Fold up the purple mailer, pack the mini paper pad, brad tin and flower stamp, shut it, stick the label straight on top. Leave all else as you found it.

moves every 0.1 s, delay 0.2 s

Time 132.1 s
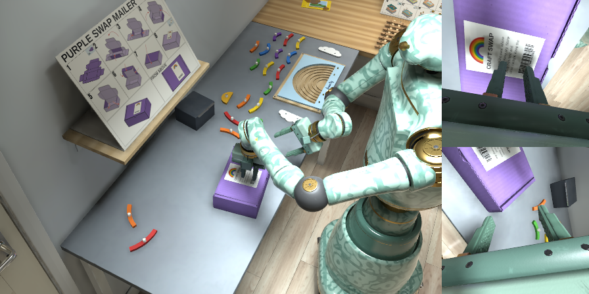C548 R548786507430567524447428546069e604779557 L520799483500600500594500467028e555736418

L496488445
L497488446
L497488447
L497488446
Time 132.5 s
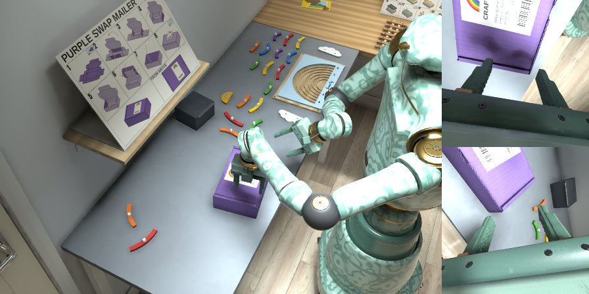C548 R548786507430567524447428546069e604779557 L519790462500600500594500467070e558733401

L497489450
L498492469
L500497489
hold
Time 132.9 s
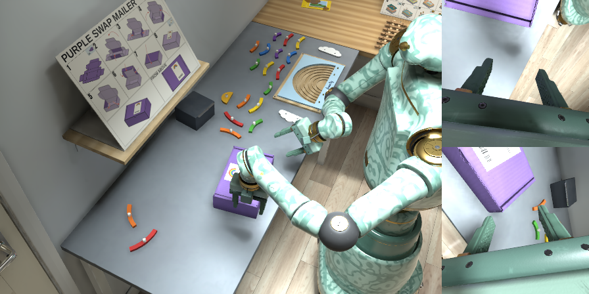C548 R548786507430567524447428546069e604779557 L517786440500600500594500467070e565729385

hold
hold
hold
hold
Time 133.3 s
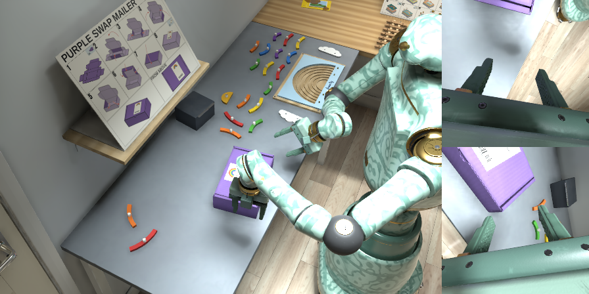C548 R548786507430567524447428546069e604779557 L517785437500600500594500467070e566729384

hold
L500499500
hold
hold
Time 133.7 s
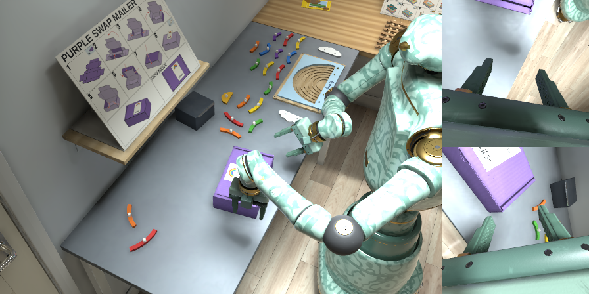C548 R548786507430567524447428546069e604779557 L517785437500600500594500467070e566729384

hold
hold
hold
hold
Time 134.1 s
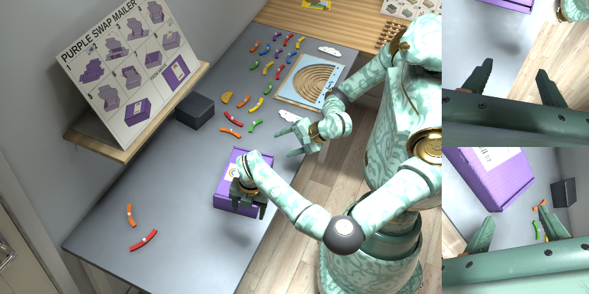C548 R548786507430567524447428546069e604779557 L517785437500600500594500467070e566729384

done
